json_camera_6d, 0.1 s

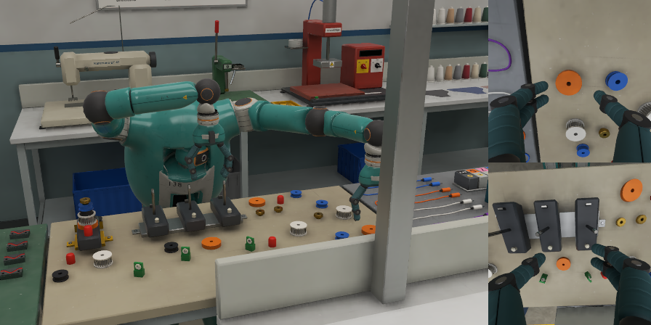R -97 30 1508, 1 94 33, 96 -11 28, 69, tips 0 -46 146, 12 41 147, -12 41 147. L 360 143 1493, 1 94 33, -96 11 -28, 69, tips 0 46 146, 12 -40 147, -12 -40 147. Base. Camera 688, -1 -95 -33
{"right": {"position": [-0.097, 0.030, 1.508], "rotation": [-0.295, -0.314, 0.902, 0.955, -0.108, 0.275], "gripper": 0.069, "thumb": [0.000, -0.046, 0.146], "index": [0.012, 0.041, 0.147], "middle": [-0.012, 0.041, 0.147]}, "left": {"position": [0.360, 0.143, 1.493], "rotation": [0.296, 0.313, -0.903, -0.955, 0.106, -0.276], "gripper": 0.069, "thumb": [0.000, 0.046, 0.146], "index": [0.012, -0.040, 0.147], "middle": [-0.012, -0.040, 0.147]}, "base": [0.000, 0.000, 0.000]}

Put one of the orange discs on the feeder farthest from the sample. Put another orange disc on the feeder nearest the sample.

{"right": {"position": [-0.096, 0.073, 1.481], "rotation": [-0.296, -0.309, 0.904, 0.955, -0.108, 0.276], "gripper": 0.066, "thumb": [0.000, -0.044, 0.146], "index": [0.012, 0.036, 0.147], "middle": [-0.012, 0.036, 0.147]}, "left": {"position": [0.360, 0.142, 1.492], "rotation": [0.296, 0.311, -0.903, -0.955, 0.106, -0.277], "gripper": 0.064, "thumb": [0.000, 0.046, 0.145], "index": [0.012, -0.036, 0.146], "middle": [-0.012, -0.036, 0.146]}, "base": [0.000, 0.000, 0.000]}
